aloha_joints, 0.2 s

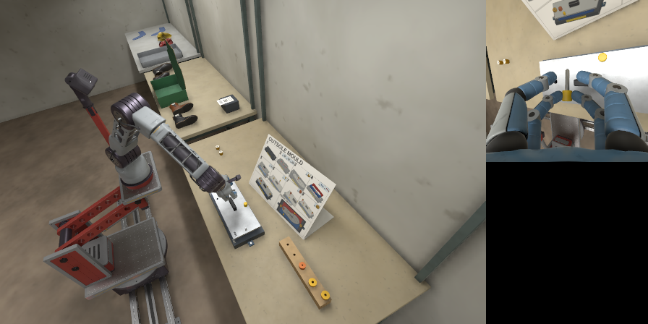R joints 58 36 92 32 66 21, 691 -414 158, 32 39 -86, -4 -90 -42, 30, tips 18 -23 146, 18 23 146, -18 14 147, -18 -14 148. Torso joints 378. Base. Camera 536 -1144 1035, 23 68 -69, 90 -41 -11
[1.017, 0.633, 1.609, 0.552, 1.151, 0.370, 0.23, 0.018, -0.023, 0.146, 0.018, 0.023, 0.146, -0.018, 0.014, 0.147, -0.018, -0.014, 0.148, 0.378, 0.000, 0.000, 0.000]

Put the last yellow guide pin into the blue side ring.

[1.050, 0.599, 1.696, 0.642, 1.103, 0.609, 0.24, 0.018, -0.023, 0.146, 0.018, 0.022, 0.146, -0.018, 0.002, 0.142, -0.018, -0.002, 0.143, 0.378, 0.000, 0.000, 0.000]
